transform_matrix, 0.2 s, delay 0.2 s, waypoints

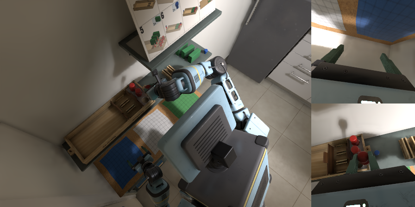R 570 -150 1196, 69 -15 -70, -21 -98 0, 29. L 501 140 856, 80 -17 -57, 20 98 -1, 110. Base. Camera 253 212 1978, 27 -35 -90, -84 -54 -4
right matrix: 0.688 -0.214 0.693 0.570 -0.149 -0.977 -0.155 -0.150 0.710 0.003 -0.704 1.196; gripper: 0.029
left matrix: -0.560 0.201 0.804 0.501 0.110 0.980 -0.169 0.140 -0.821 -0.006 -0.571 0.856; gripper: 0.110
base: 0.000 0.000 0.000

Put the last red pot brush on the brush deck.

right matrix: 0.691 -0.213 0.691 0.577 -0.147 -0.977 -0.154 -0.117 0.708 0.005 -0.706 1.184; gripper: 0.024
left matrix: -0.566 0.212 0.797 0.501 0.113 0.977 -0.180 0.139 -0.817 -0.012 -0.577 0.856
